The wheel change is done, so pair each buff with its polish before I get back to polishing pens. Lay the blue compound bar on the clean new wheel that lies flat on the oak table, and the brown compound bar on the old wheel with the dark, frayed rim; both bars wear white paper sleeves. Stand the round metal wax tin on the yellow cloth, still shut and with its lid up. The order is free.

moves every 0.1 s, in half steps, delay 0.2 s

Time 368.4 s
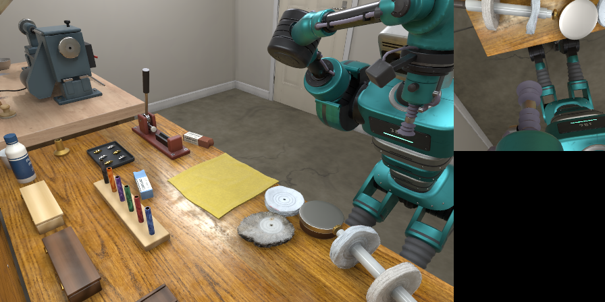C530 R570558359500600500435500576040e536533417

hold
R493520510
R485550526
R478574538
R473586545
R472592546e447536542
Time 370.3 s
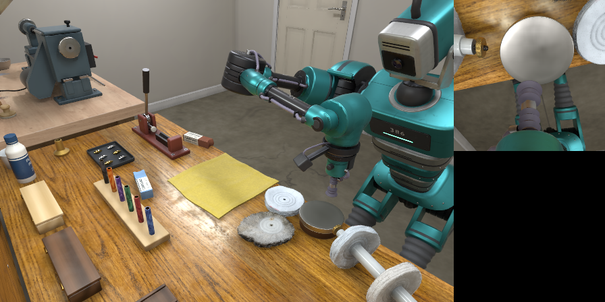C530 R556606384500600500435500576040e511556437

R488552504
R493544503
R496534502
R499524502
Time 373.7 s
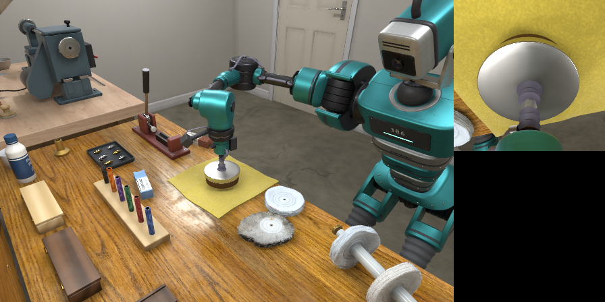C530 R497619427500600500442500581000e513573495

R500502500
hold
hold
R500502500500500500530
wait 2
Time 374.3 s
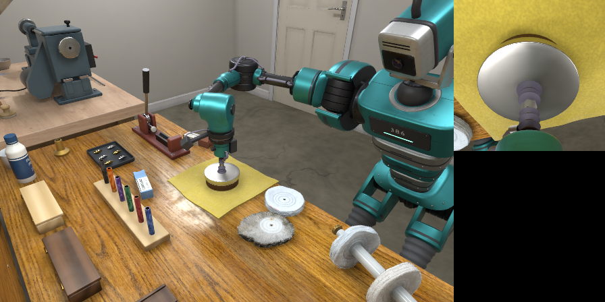C530 R497620427500600500442500581000e513573495

R500502500
R500498500
R498478506500502500500
R492458519500506500500
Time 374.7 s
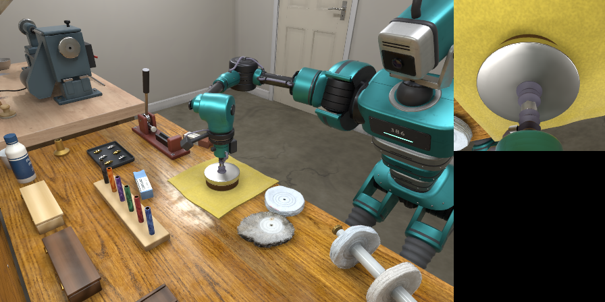C530 R497620427500600500442500581040e513573495

R482460550500514500500
R472470580500522500500
R466482597500528500500
R464490600502532501500
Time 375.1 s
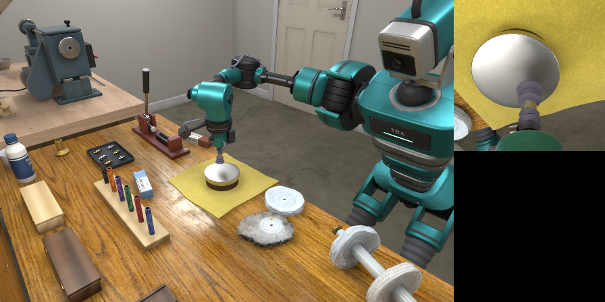C530 R495614431500600500445500583040e516573500

R464494600502536501500
R464494600500536500500
R464494603501534498500
R464492600502532501500
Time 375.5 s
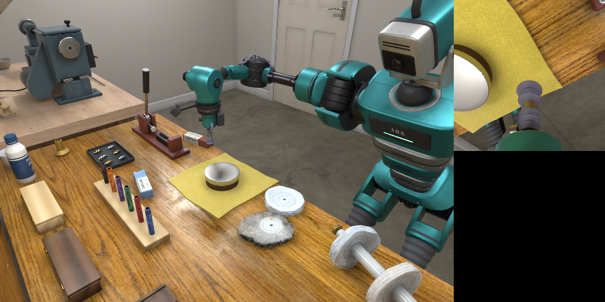C530 R487610454500600500468500595040e525576512

R466492593502528501500
R470492583502522501500e517510511
R482494550500512500500e509508504
Re502504501
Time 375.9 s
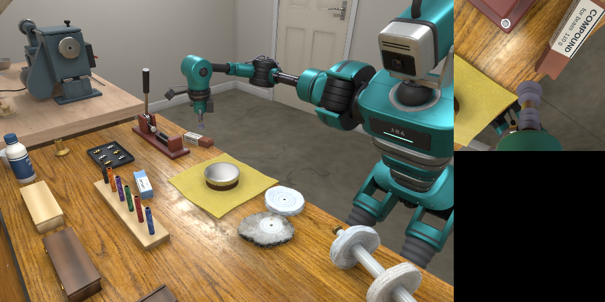C530 R479609476500600500492500600040e532579519

hold
hold
hold
hold
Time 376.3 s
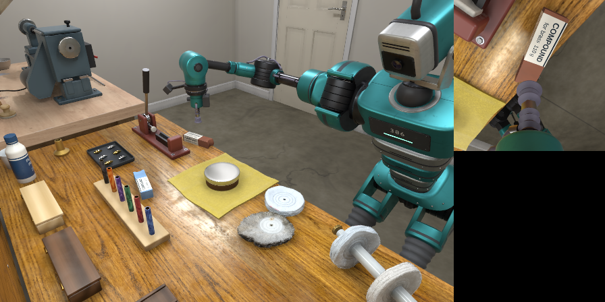C530 R477608483500600499497501600040e534580519

hold
R498500499
hold
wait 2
R497524508500500500460
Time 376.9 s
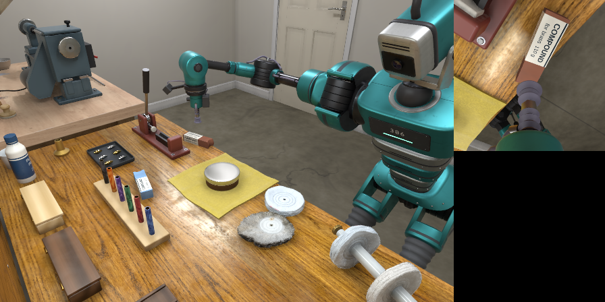C530 R476608483500600500497500600040e533580519

R492546516
R492552516500502500500
R495548511
R498538506
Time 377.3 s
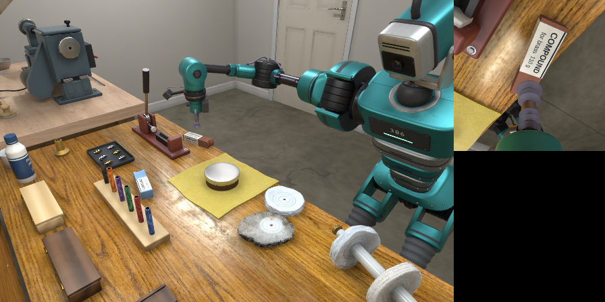C530 R475615485500600500497500600000e534580520

R499530502
R500520500
R500512500
R500506500
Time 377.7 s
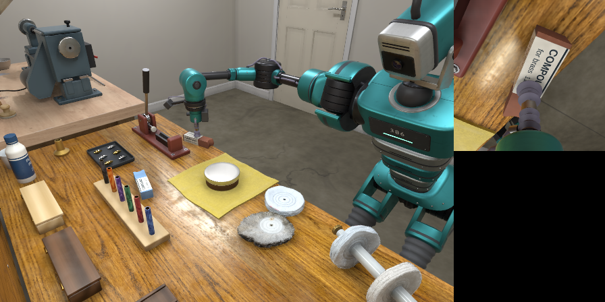C530 R475622486500600500498500600000e535581521

hold
hold
R501480498
R504456491
R513440468
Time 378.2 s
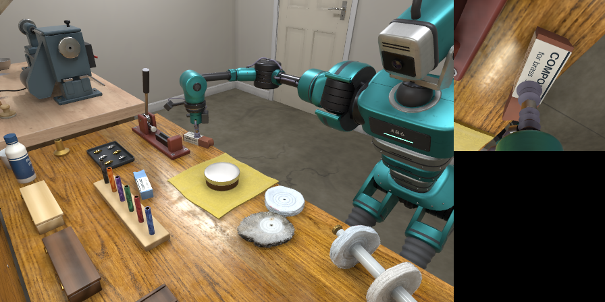C530 R475623486500600500498500600000e535581521

R523440443
R534458422
R540476409
R540486405
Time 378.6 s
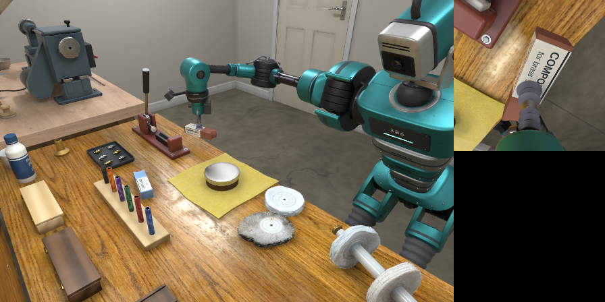C530 R479611477500600500498500600000e533580519

R540492405
R543494404
R543496404e461484458
R541498403
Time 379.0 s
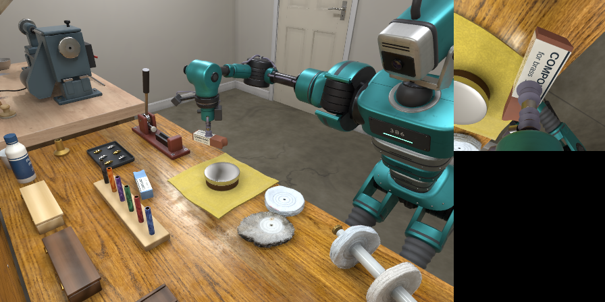C530 R488608456500600500498500600000e527577514

R541500403
R540498405
R540498405
R541500403
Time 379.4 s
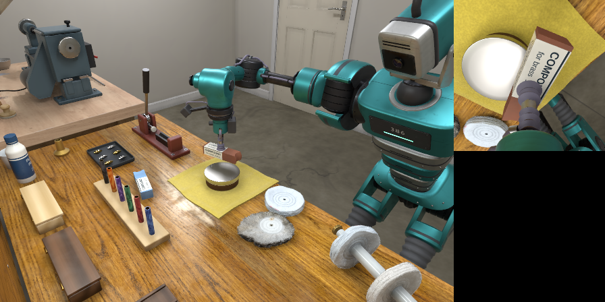C530 R496608437500600500498500600000e518574503

R543502404
R542502406
R540502405
R541504403
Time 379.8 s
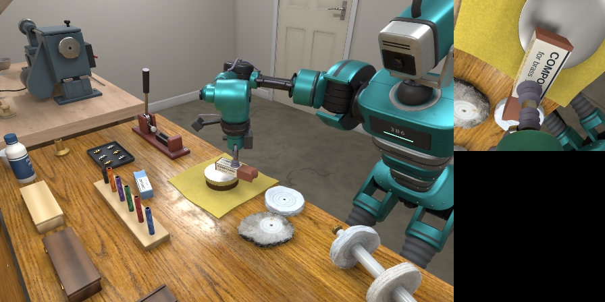C530 R507608414500600500498500600000e509573485

R542506406
R541510407
R538518412
R528528435
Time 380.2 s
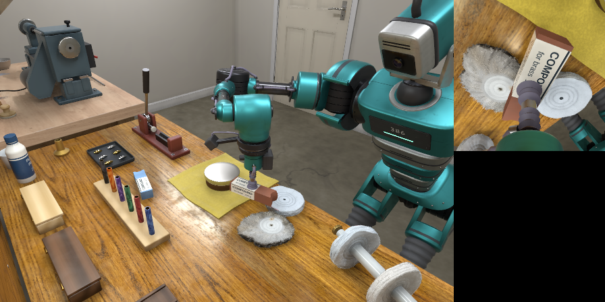C530 R516609392500600500498500600000e504572463

R517532459
R508522481
hold
R500500500
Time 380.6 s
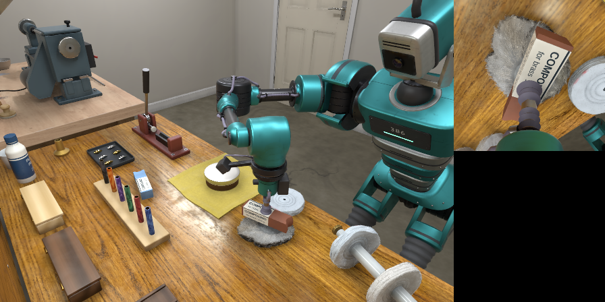C530 R521615380500600500498500600000e505574448

hold
hold
hold
R501498503
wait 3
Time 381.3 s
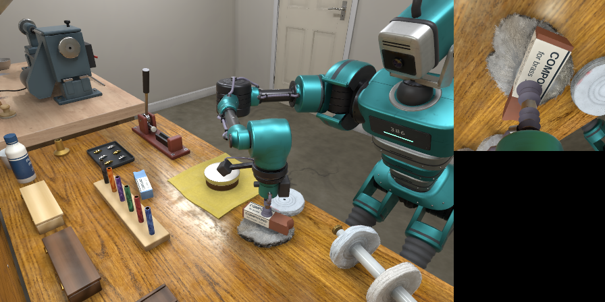C530 R522616380500600500498500600000e505575447

R499508502
R499516502
R500516500
R501512498
hold
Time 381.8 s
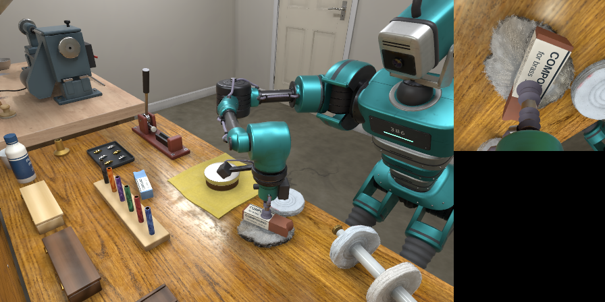C530 R522618380500600500498500600000e505576448

R500502500
hold
hold
R500502500500500500530
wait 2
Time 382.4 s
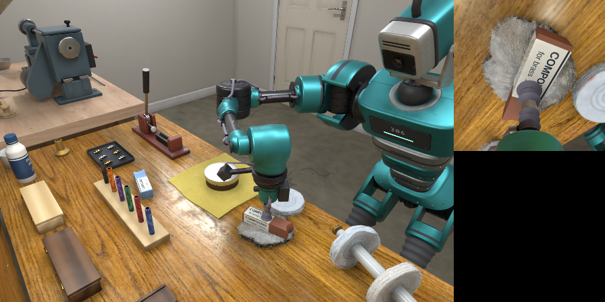C530 R522619380500600500498500600000e505576448

hold
hold
hold
R496488502
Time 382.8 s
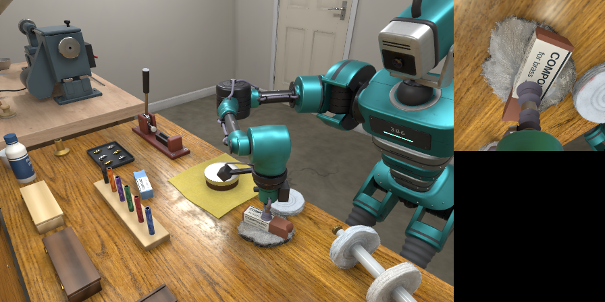C530 R522619380500600500498500600040e505576448

R488466507
R466460519
R437470535
R412482548
R404490552
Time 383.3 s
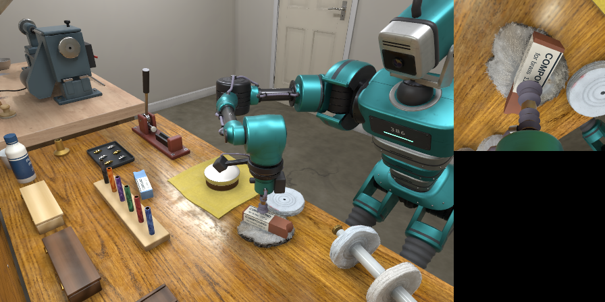C530 R518613382500600500498500600040e505574450

R406494553
R406496553
R403496554
R403496554
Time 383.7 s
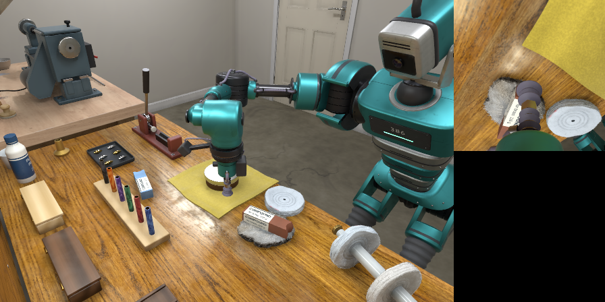C530 R498610393500600499498501600040e504574462

R404496552502498501500e502490516
R404496552
R404496552
R404496552
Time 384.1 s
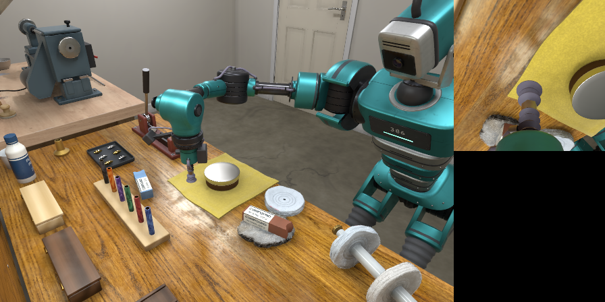C530 R477610404501600500498500600040e505573468

R408494550
R413494546
R436496532
R471498515
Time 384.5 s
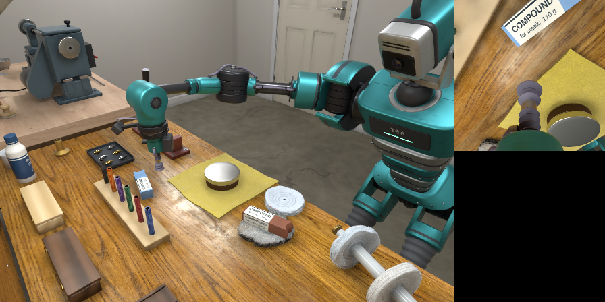C530 R458609415501600500497500600040e504572465

hold
hold
hold
hold
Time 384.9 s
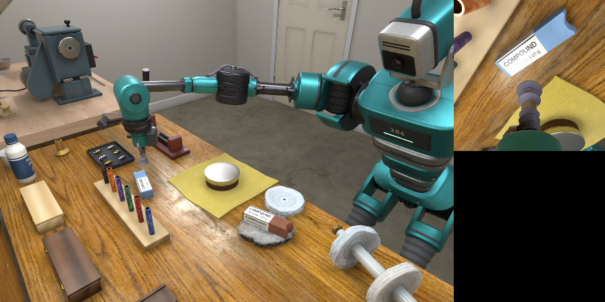C530 R447608421501600500497500600040e504571460

hold
R499500497
hold
R501500498
hold
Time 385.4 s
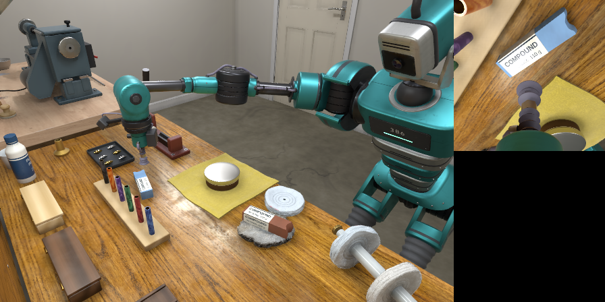C530 R447608420500600500497500600040e504571460

hold
R491522503500500500460
R481544507
R483552508
R488550504
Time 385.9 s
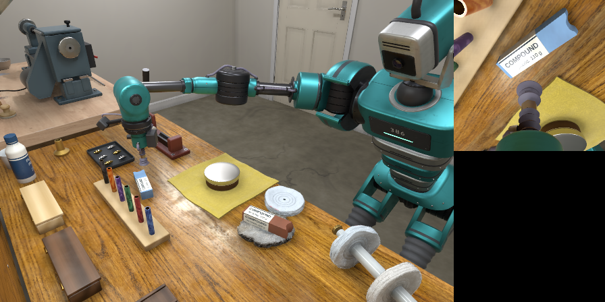C530 R447610421500600500497500600040e504572459

R493540503
R497530501
R499520502
R500514500
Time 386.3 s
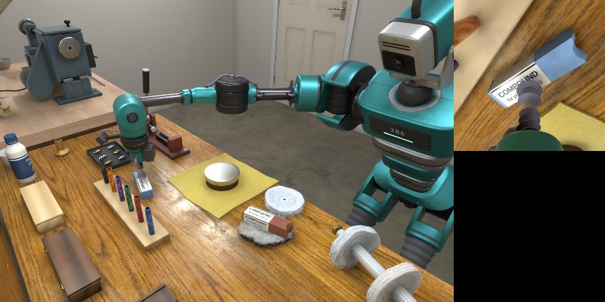C530 R444620422500600500497500600000e504577457

hold
hold
R503478499
R511454498
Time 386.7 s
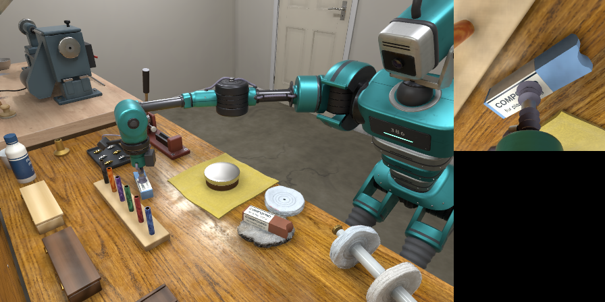C530 R444623422500600500497500600000e504578457

R536440492
R562440485
R583456482
R598474480
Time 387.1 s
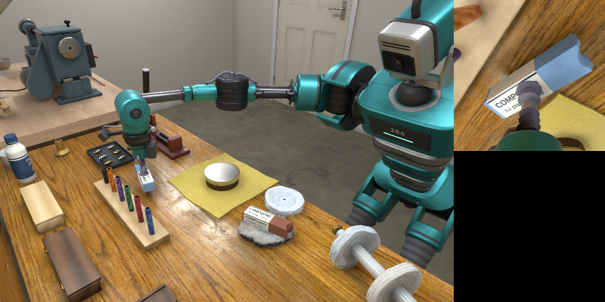C530 R447615421500600500497500600000e504575462

R605486478
R606490476
R606494476e508496532
R605496478
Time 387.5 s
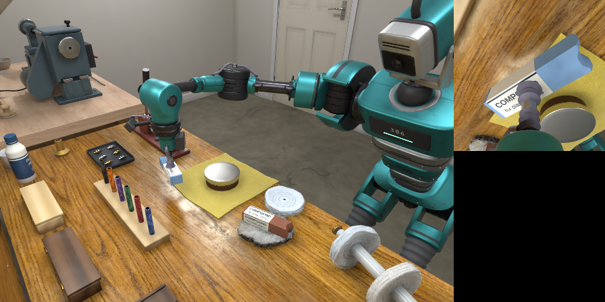C530 R467609417499600500497500600000e506573474

R606498476
R606500476
R606502476
R606502476
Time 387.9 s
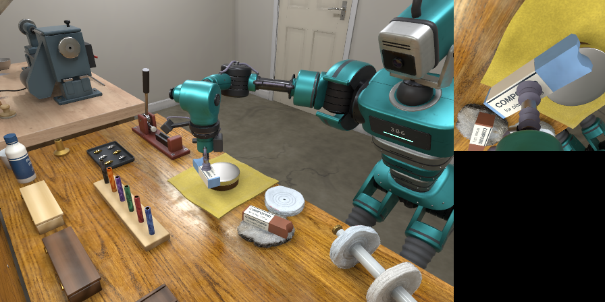C530 R491608412499600500497500600000e507573479

R606504476
R606506476e492496464
R603512476e492494457
R598518478e493498448
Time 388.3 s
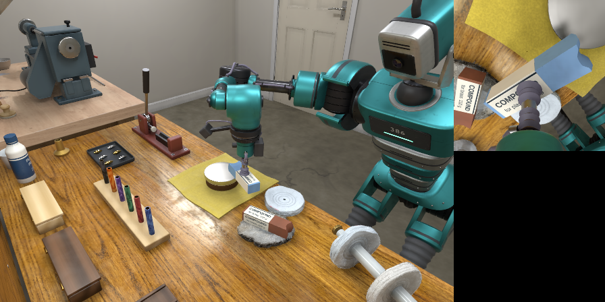C530 R514608407499600500497500600000e506573475

R575528484
R548534488
R525524495
hold
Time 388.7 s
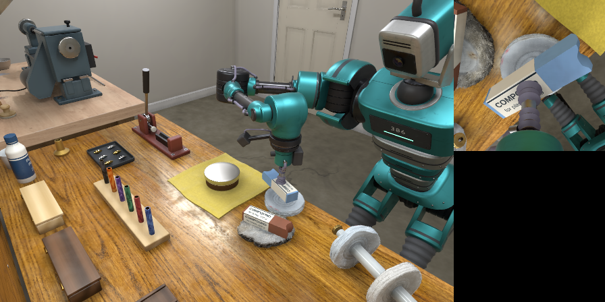C530 R534612402499600500497500600000e504573465

hold
hold
hold
R500510500
R500518500
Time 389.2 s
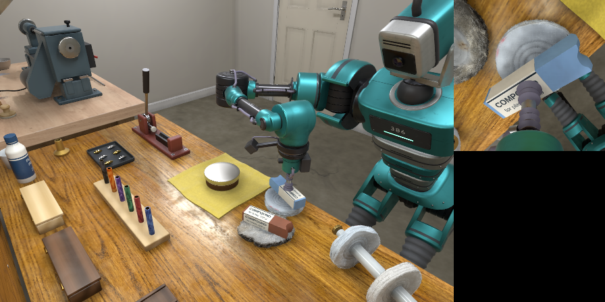C530 R537616402500600500497500600000e504575463

R500516500
R500510500
R500506500
hold
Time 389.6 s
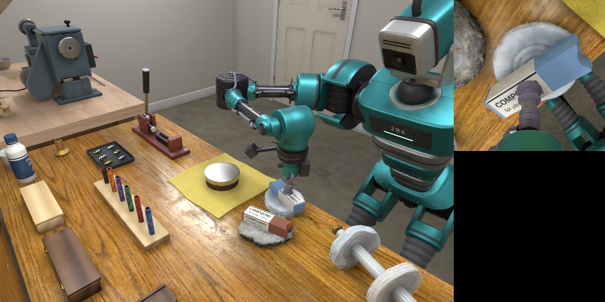C530 R537619402500600500497500600000e504576463

hold
R500502500500500500530
hold
hold
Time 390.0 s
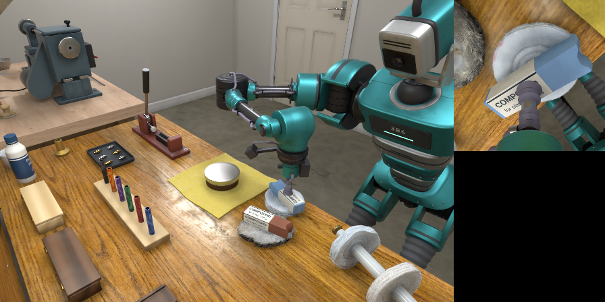C530 R537619402500600500497500600000e504576463

hold
hold
hold
R500490500
